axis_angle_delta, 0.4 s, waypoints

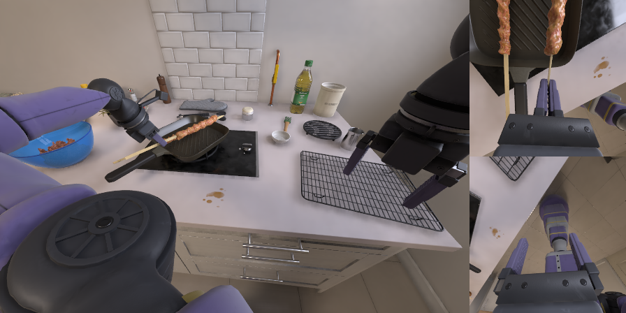R 352 49 241, 0 0 -100, 0 -100 0, 68. L 168 519 139, 40 7 -91, 14 -99 -1, 2. Camera 90 69 421, 48 58 -65, 77 -64 0

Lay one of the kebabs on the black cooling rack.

right position: 0.1 0.0 0.0; rotation: 0.89 -0.44 0.06 0.1
left position: 12.1 -10.7 -0.1; rotation: 0.09 -0.11 -0.99 19.6; gripper: 0.3
